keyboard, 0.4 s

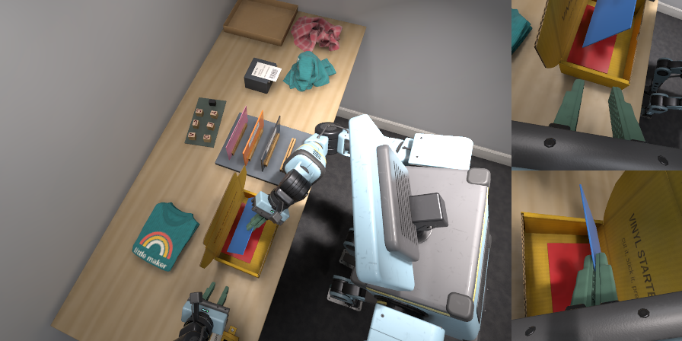R -65 951 215, -65 62 -44, -76 -58 29, 1. L -154 920 29, 20 74 65, 96 -1 -29, 30. Base. Camera 1126, -5 92 39, 100 5 0

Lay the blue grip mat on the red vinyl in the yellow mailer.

R> a16 f51 w3 i1 j2 x1
